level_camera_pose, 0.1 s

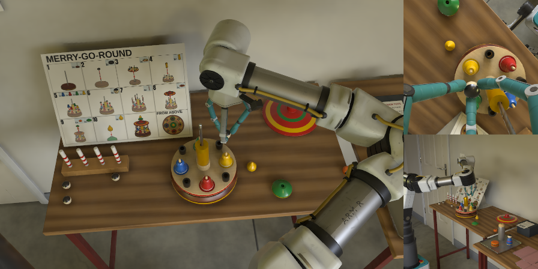R 31 775 558, 0 100 0, -95 0 -31, 18, tips 0 -14 199, 14 9 199, -13 8 199. Base. Camera 979, -4 81 58, 100 4 0
R508694389500600500405500469018t500500500i500500500m500500500 B500500500

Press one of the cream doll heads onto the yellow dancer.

R508708389500600500405500469003t500511496i483492494m518491493
